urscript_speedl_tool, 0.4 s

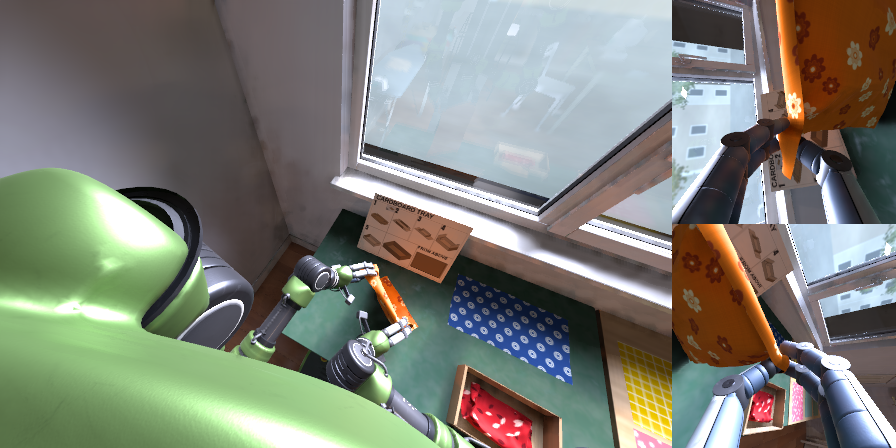R 187 676 119, 83 33 44, 39 -92 -4, 0, tips 0 -4 145, 12 4 147, -12 2 147. L 114 696 285, 89 34 31, -32 94 -10, 0, tips 0 1 144, 12 -2 147, -12 -5 147. Base. Camera 1010, 0 83 56, 100 0 0

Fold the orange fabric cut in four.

speedl(in_tool([-0.017, -0.125, -0.065, 0.32, -0.08, 0.00]), a=5) # right
rq_move(254) # right
set_thumb([0.000, 0.000, 0.000]) # right
set_index([0.000, 0.000, 0.000]) # right
set_middle([0.000, 0.000, 0.000]) # right
speedl(in_tool([0.005, 0.126, -0.061, -0.33, 0.01, -0.01]), a=5) # left
rq_move(255) # left
set_thumb([0.000, 0.000, 0.000]) # left
set_index([0.000, 0.000, 0.000]) # left
set_middle([0.000, 0.000, 0.000]) # left
set_base([0.000, 0.000, 0.000])
